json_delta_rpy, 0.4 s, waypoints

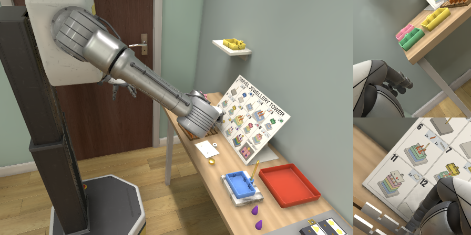R 639 -74 833, 14 1 -99, 99 9 14, 0, tips 17 40 135, 17 60 136, 7 47 80, -11 43 71. L 245 310 833, 13 5 -99, -99 5 -13, 104, tips 9 10 133, 25 -112 135, 7 -113 135, -11 -113 131. Base. Camera 101 -895 1550, 31 75 -58, 94 -33 6

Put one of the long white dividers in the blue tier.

{"right": {"position": {"x": -0.8, "y": -0.7, "z": 17.1}, "thumb": {"thumb_x": 3.1, "thumb_y": 27.2, "thumb_z": -12.3}, "index": {"index_x": 5.3, "index_y": -28.2, "index_z": -13.4}, "middle": {"middle_x": 0.0, "middle_y": 0.0, "middle_z": -3.0}, "ring": {"ring_x": 0.0, "ring_y": 0.0, "ring_z": -3.0}}, "left": {"position": {"x": 0.3, "y": 0.0, "z": 0.0}}, "base": {"forward": 0.2, "left": 0.0, "turn_left": 0.0}}
